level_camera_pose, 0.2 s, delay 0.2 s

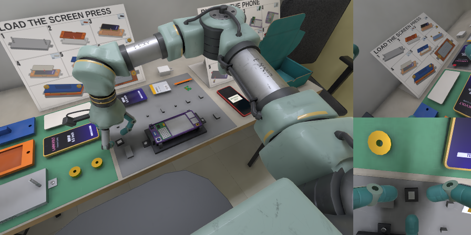R -192 446 304, -10 99 -7, -5 6 100, 41, tips 0 -29 133, 24 14 133, -25 14 133. L -463 237 223, 25 6 97, 97 1 -25, 142, tips 0 82 147, 71 -41 147, -71 -41 147. Base. Head -27 49. Camera 1284, 0 76 65, 100 0 0
R452611326490599493495506600041t500500500i500500500m500500500 L384559306525506597597501475142t500500500i500500500m500500500 B500500500 E500500

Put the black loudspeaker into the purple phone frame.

R453612327500600500496500600020t500507496i484491492m516490492
